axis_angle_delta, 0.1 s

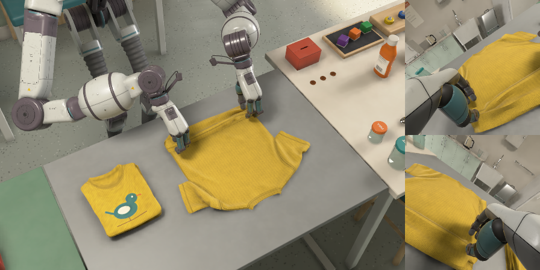R 643 -65 45, 1 0 -100, 100 -3 1, 22, tips 22 37 154, 30 80 155, 6 79 154. L 650 224 46, 0 0 -100, -100 3 0, 23, tips 21 -35 153, 30 -79 154, 6 -79 154. Base. Camera 1600 -558 1432, -53 33 -78, 53 85 -1

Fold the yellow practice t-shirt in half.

right position: 0.3 -0.1 -1.0; rotation: 0.86 0.51 -0.04 0.2; gripper: 1.8; thumb: 0.0 0.1 0.0; index: 0.0 -0.1 0.0; middle: 0.0 -0.1 0.0
left position: 0.2 0.0 -1.0; rotation: -0.58 -0.61 0.54 0.1; gripper: 1.3; thumb: 0.1 -1.0 -0.2; index: 0.0 0.7 -0.2; middle: 0.0 0.4 -0.1
